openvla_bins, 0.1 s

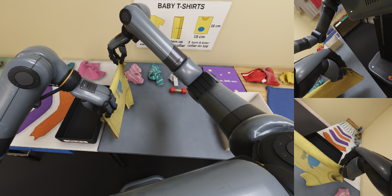R -132 -177 613, 1 61 80, -100 -3 4, 0, tips 17 41 122, 24 58 124, 6 57 124, -13 52 121. L -150 52 441, 0 61 79, -100 -4 4, 0, tips 17 -44 121, 25 -59 124, 6 -58 124, -13 -54 121. Base. Head -14 53. Camera 663, 0 -61 -79

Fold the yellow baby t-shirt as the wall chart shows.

124 123 122 128 128 128 0 128 128 128 128 128 128 128 128 128 128 128 128 123 124 123 128 128 128 0 128 128 128 128 128 128 128 128 128 128 128 128 128 128 128 128 128
